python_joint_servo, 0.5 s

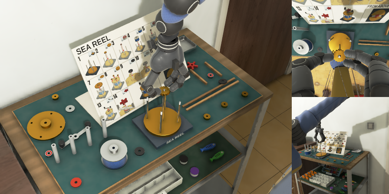R joints 123 25 -115 122 -66 20 -76, 620 -50 187, 0 0 -100, -16 -99 0, 26, tips 0 -29 159, 15 19 160, -15 19 160. Torso joints 674. Base. Camera 54 594 1039, 49 -49 -72, -70 -72 1
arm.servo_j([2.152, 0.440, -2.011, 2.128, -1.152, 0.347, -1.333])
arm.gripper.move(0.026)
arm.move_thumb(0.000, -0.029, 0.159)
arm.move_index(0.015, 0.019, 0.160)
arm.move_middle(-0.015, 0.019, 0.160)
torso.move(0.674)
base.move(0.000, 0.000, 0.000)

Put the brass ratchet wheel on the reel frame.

arm.servo_j([2.133, 0.437, -2.017, 2.129, -1.147, 0.324, -1.331])
arm.gripper.move(0.011)
arm.move_thumb(0.000, -0.023, 0.156)
arm.move_index(0.015, 0.015, 0.158)
arm.move_middle(-0.015, 0.014, 0.157)
